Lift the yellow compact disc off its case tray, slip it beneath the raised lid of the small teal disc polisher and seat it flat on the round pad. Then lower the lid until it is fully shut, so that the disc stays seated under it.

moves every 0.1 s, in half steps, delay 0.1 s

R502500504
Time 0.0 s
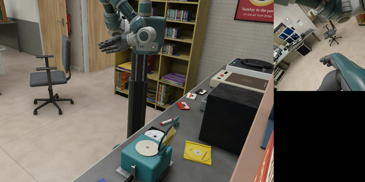C524 R456551492409532473478518596096t515488623i521606624m504606625r487607622l472604602e455482509

Rt500499499i500502499
Rt500492497i500509496m500505498r500503499
R502498501t499485492i500518489m500514492r500509495l499505497
Rt500481488i500521486m500516489r500515490l499511492
Rt500484487m500515488r500516488l498517485
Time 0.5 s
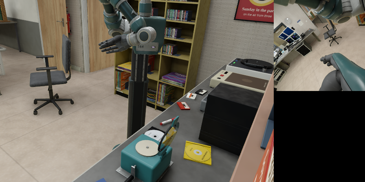C524 R456551492409532473478518596096t515480620i521614621m504612622r487610620l472606601e454482509

Rt499491492i500509492m500509492l499513488
Rt500496496m500507494r500508493
Rt500498497i500502497r500506495l499504495
Rt501499498l499503496
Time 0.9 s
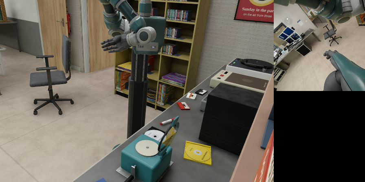C524 R456551492409532473478518596096t514465608i521629608m504628610r487627608l470622587e454482509

R502504504m500501499
R502518504e501520498
R503534502e500536500
R503546502e499548497
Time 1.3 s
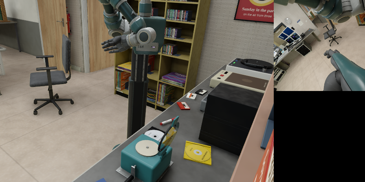C524 R456552492409532473478518596096t515464606i521630607m504630608r487631604l470623586e455483508

R503550502e500548496
R502550504e500548496
R502544504e499546497
R502538504e498542499
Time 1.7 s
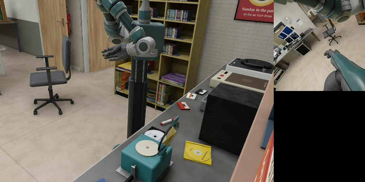C524 R456562492409532473478518596096t515464606i521630607m504630608r487631604l470623586e455493508

R502534501e497540501
R502524501e496534507
hold
R502500504
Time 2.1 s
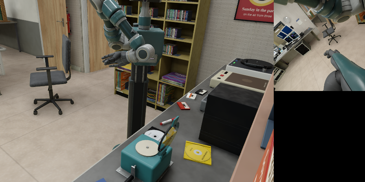C524 R456571492409532473478518596096t515464606i521630607m504630608r487631604l470623586e455501508

hold
hold
hold
hold
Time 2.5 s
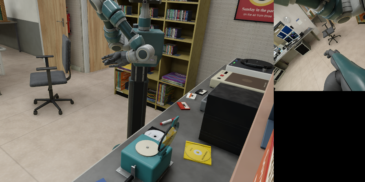C524 R456571492409532473478518596096t515464606i521630607m504630608r487631604l470623586e454502509

R506506506502502497500
R514520509506504487500e499506494
R523538512511506476500e498510492
R534556517514508464500e495512490
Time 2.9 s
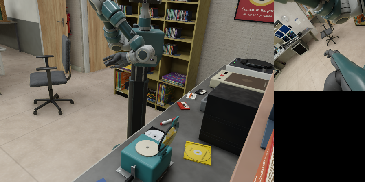C524 R457574493411538476481517597096t515464606i521630607m504630608r487631604l470623586e454502508

R549570524517512451500e492518486
R569578529520518442500e491520485
R590580531519520432500e490524482
R612578528518524424500e488528481
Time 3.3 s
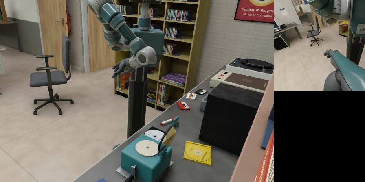C524 R467588498425566489493509599096t515464606i521630607m504630608r487631604l470623586e454505505

R633572522514528419500e488532478
R649560511509534415500e485534479
R658544493502540414500e482536479
R662526472496544417500e482538479
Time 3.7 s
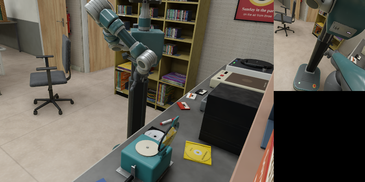C524 R495605503473596508515496599096t515464606i521630607m504630608r487631604l470623586e452511501

R656512452490548425500e484538480
R641500431486554432500e484540480
R622494412483556442500e482538484
R596492400481558452500e484538485
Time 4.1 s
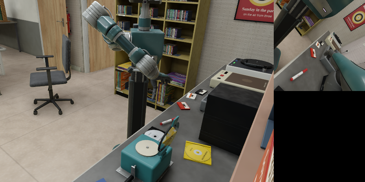C524 R533608491534594500546483587096t515464606i521630607m504630608r487631604l470623586e450519497

R571492396480556464500e482536487
R547494400481552474500e484532488
R527498408483548482500e488530490
R513504420486540489500e488526493
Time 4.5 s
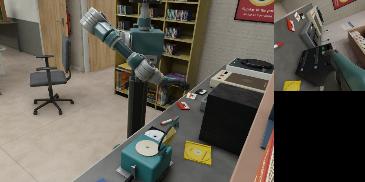C524 R548606469550582472572479566096t515464606i521630607m504630608r487631604l470623586e448525494

R505506437490532494500e491524492
R500504455493524496500e492518495
R500502474496516500500
R499500490
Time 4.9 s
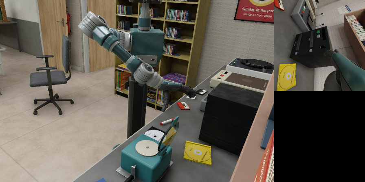C524 R548607456545578457584479550096t515464606i521630607m504630608r487631604l470623586e447529493

R503500499498502499500
R501500503
R501500503
hold
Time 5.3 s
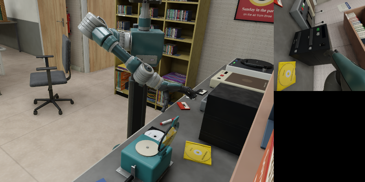C524 R548607455545578456585479549096t515464606i521630607m504630608r487631604l470623586e446530493

hold
hold
R504500505
R506500506
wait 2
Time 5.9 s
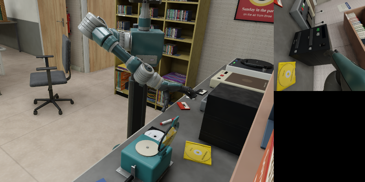C524 R549607455545578456585479549096t515464606i521630607m504630608r487631604l470623586e446530493

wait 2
R508498498498502499500
R524496489496506495500
R545494477494512491500
R563492464493518489500e527544479
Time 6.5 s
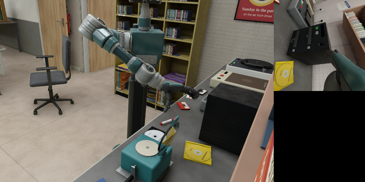C524 R552607453545576453586477546096t515464606i521630607m504630608r487631604l470623586e446532492

R573494456493524489500e534556476
R573500452498530489500
R569510451503534492500e537596476
R557522458512536496500e535608482
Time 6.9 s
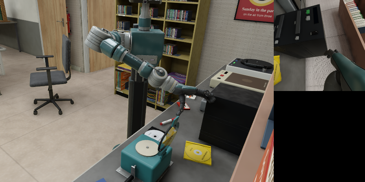C524 R566606443541571443591471530096t515464606i521630607m504630608r487631604l470623586e453543487

R546540472524534503500e540612490
R532554490532528509500e543614496
R525564509540520511500e539610506
R516568527544510509500e535602512
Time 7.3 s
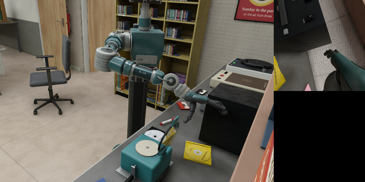C524 R574616437525583450596472502096t515464606i521630607m504630608r487631604l470623586e462565485

R513562539545502507500e531590518
R510552544540496504500e527572517
R507540542534494503500e523558517
R504524531523494501500e516540512
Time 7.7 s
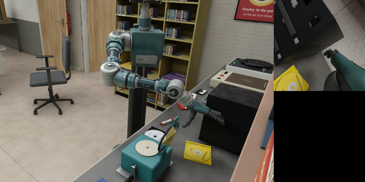C524 R576630446520596478597478493096t515464606i521630607m504630608r487631604l470623586e468584488

R503512518512496500500e509520508
R502504508
hold
hold
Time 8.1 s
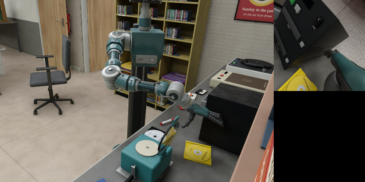C524 R576632449520597487598479494096t515464606i521630607m504630608r487631604l470623586e470589490

hold
hold
hold
R499498502
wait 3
R500514500501498503500t500504504i500496504m500496504r500496504l502496505
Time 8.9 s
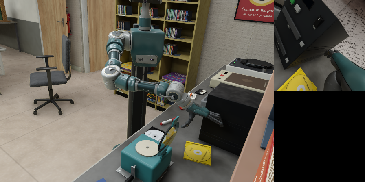C524 R576632449520597486598479494096t515464606i521630607m504630608r487631604l470623586e470589490

R499530497500494504500t500509508i500491508m500491508r500491508l502491509
R499548494500490507500t500511509i500488510m500488510r500488510l502495506
R496558491499488509500t500509507i500489508m500489508r500489508l500495504
R496564488497488508500t500507505i500494504m500494504r500494504l500498502
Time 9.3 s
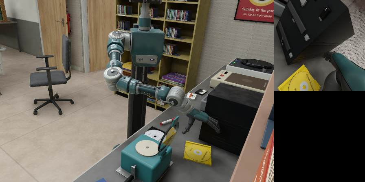C524 R575638448517598487598482498096t515471613i521622614m504622616r487622612l472615594e472591491

R496564491497488508500t500502502i500498501m500499500r500497502
R495556492497488508500t500505502i500493503m500497501
R497548493498490506500t500497497i500499501m500499501e533502504
R499536494500494504500t500500499e526494500
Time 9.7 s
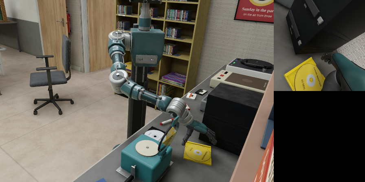C524 R574653445512598488599489508096t515480619i521612620m504615620r487616616l472613596e479596493

R498524496500496504500t500505502i500499500m500499500e521494501
Rt500517506i500492503m500496501
R499502502t500499500i500501499m500501500
R501500503m500502500
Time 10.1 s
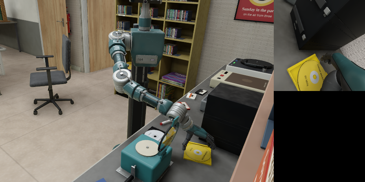C524 R573658444510599488599491511096t515488621i521609621m504613621r487616617l472613596e483595493

Rt500492497i500505498
R501500503
R500502504
R497504505e499496497
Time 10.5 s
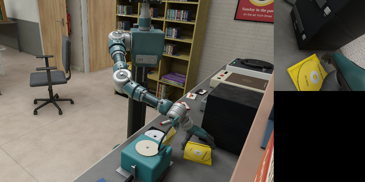C524 R573658444510599488599491511096t515480618i521614619m504615620r487616617l472613596e483595494

R497506505e498494496
R498504503e499494497
R500502504
hold
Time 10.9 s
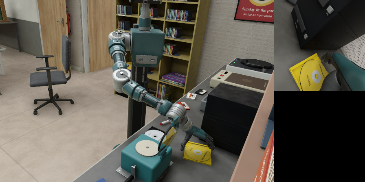C524 R573659445510599488599491511096t515480618i521614619m504615620r487616617l472613596e482594493

hold
R499500502
Ri501501501m500494505r499502500
hold
Ri501503499r499502500
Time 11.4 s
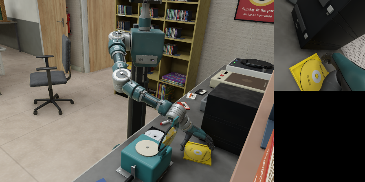C524 R573659445510599488599491511096t515480618i522616619m504613623r487617616l472613596e482594493

Ri501505497r499503500
Ri501505497
hold
hold
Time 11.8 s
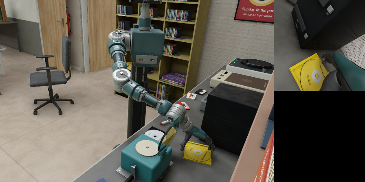C524 R573659445510599488599491511096t515480618i523621617m504609625r486621616l472613596e482594493

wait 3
R501500503
R503504502497500501500
R504508500
R502508501
R502506501
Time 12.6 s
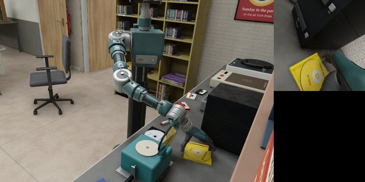C524 R573661445510599487599492511096t515480618i523621617m504609625r486621616l472613596e482594493

hold
R501502503
R501502503
R501504503
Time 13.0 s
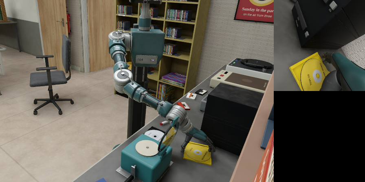C524 R573662444510599487599492511096t515480618i523621617m504609625r486621616l472613596e483595493

hold
R501502503
R502502501
hold
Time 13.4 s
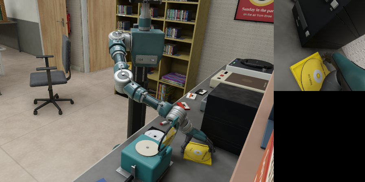C524 R573662444510599487599492511096t515480618i523621617m504609625r486621616l472613596e484595494

R499502502
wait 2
R501498503
R501500503
R501502503
R502504501
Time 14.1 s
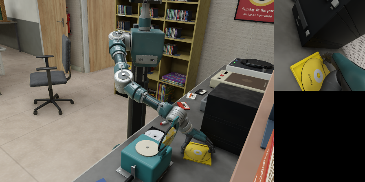C524 R573663444510599487599492511096t515480618i523621617m504609625r486621616l472613596e484596494

hold
R499504502
R499504502
hold
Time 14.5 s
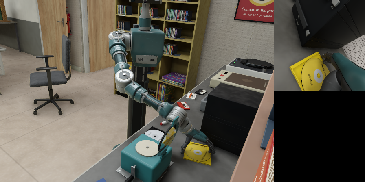C524 R574663444509599487599492511096t515479618i523621617m504609625r486621616l472613596e485596494

hold
R499504502m500488501
Rm500487501
Rm500487501
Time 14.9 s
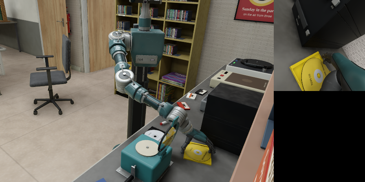C524 R574663444509599487599493511096t515479618i523621617m504607626r486621616l472613596e485596494

Rm500485501
Rm500485501
hold
hold
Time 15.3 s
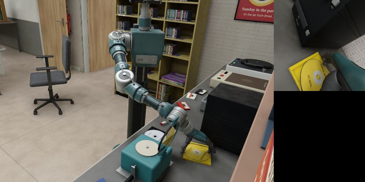C524 R574663444510599486599492511096t516478617i523621617m503603626r486621616l472613596e485596494

hold
Rm501487500
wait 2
R496496502500500488500t498502500
R493494503500500481500
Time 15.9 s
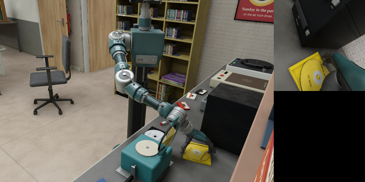C524 R574663444510599486599491511096t516477617i523621617m503602626r486621616l472613596e485596494

Rt498502501e481506500
R498506503500500500500
R502512501501500510500t500501501
R502514501501500513500m501490501
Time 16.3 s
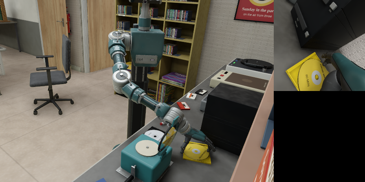C524 R574662444515598487599487511096t514477617i523621617m503601626r486621616l472613596e482596494

R499510502500500507500t500503501
Rm501491500
Rt499504501
Rt499503501m501490500
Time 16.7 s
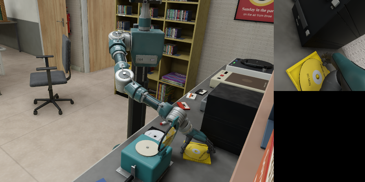C524 R574663444510599487599491511096t515477617i523621617m504601626r486621616l472613596e485595494

hold
R498500503501500491500t499502501m500489501
R496494502502500482500
R496498502500500488500t500503501
R499504502498500499500m501491500
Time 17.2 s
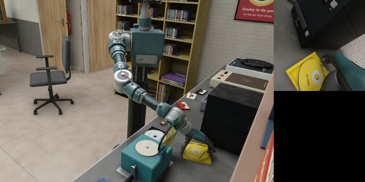C524 R574662444515598487598486511096t515476617i523621617m504600626r486621616l472613596e482596494

R501510503499500509500t500502501m501492500
R503514502501500513500
R502510501501500510500m500491500
R499508502t500503501m500492500
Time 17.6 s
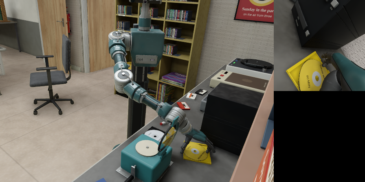C524 R574663444512598487599490511096t515477617i523621617m504597626r486621616l472613596e485595494

R498508503
Rt500503501
Rm500491500
hold
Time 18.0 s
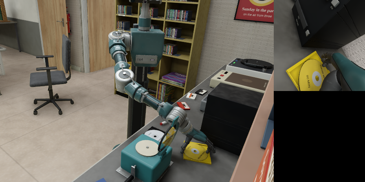C524 R574663444510599487599492511096t516477617i523621617m504597626r486621616l472613596e485595494

R499504502
R499502502
R499496502
R498488503m500490500e495488492
R500480504t499503501
R501476503m501491500
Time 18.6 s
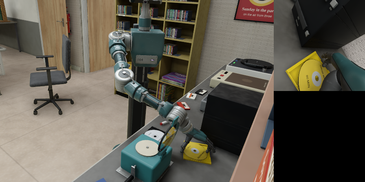C524 R573662444509599487599492511096t516477617i523621617m504596626r486621616l472613596e484594493

R501484503
hold
hold
hold
R494484506499506497500
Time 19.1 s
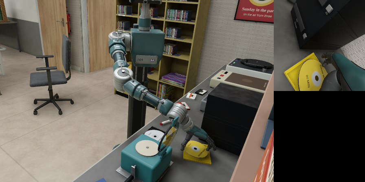C524 R574659444509599487599492511096t516477617i523621617m504597626r486621616l472613596e483592492

R486468510499514497500
R468454513499518494500
R453448515499520494500
R437446514497526493500e403450486
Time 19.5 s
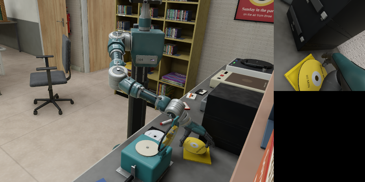C524 R571653445511598485599490503096t516477617i523621617m504597626r486621616l472613596e474589490

R427446515498532492500
R420444518499534490500
R419442520498532492500
R418444514498532492500
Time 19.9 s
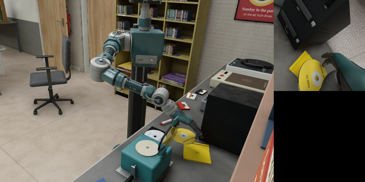C524 R556641448514597481597483482096t516477617i523621617m504597626r486621616l472613596e452578488

R419448508498532492500
R429462500499534494500
R442472494501536498500
R453484489502538501500
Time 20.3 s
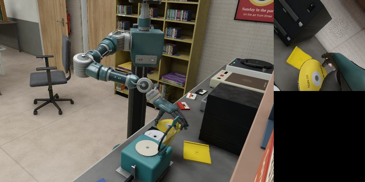C524 R538630449515596476589476460096t516477617i523621617m504597626r486621616l472613596e433577494

R459488486501538503500
R460492484501540503500
R460492482501540503500
R460496482501538503500
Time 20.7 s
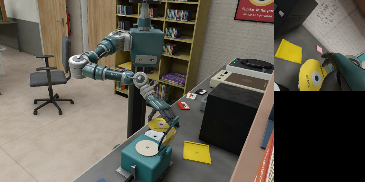C524 R529627446508596474577477440096t516477617i523621617m504597626r486621616l472613596e428580497

R461496480501538503500
R462496478501538503500
R463496479501538503500
R468498480501538503500
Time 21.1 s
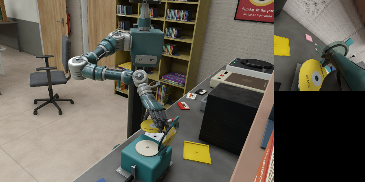C524 R519626441498597474554479418096t516477617i523621617m504597626r486621616l472613596e428582497

R471498479501538503500
R470498476502538504500e518498490
R468500472503538502500e519494488
R469502464503538502500
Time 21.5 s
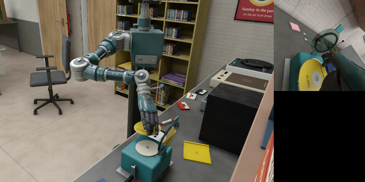C524 R511626436490597477529481406096t516477617i523621617m504597626r486621616l472613596e431583496

R470504455506536502500
R474504451506536502500
R481506455506536502500
R486506465506530502500
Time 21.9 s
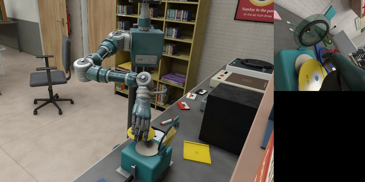C524 R504627426484598485502485401096t516477617i523621617m504597626r486621616l472613596e436583494

R490504475504520500500
R496502488500510500500
R499500497500504500500
hold
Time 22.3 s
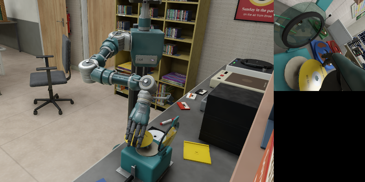C524 R502629420482598491486488402096t516477617i523621617m504597626r486621616l472613596e442583491

hold
R513502499
R525504494
R537508490501500503500
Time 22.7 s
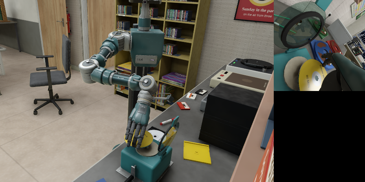C524 R502629420482598491486489402096t516477617i523621617m504597626r486621616l472613596e443583491

R541510488
R537512490501498503500e540498490
R528514494
R515514495
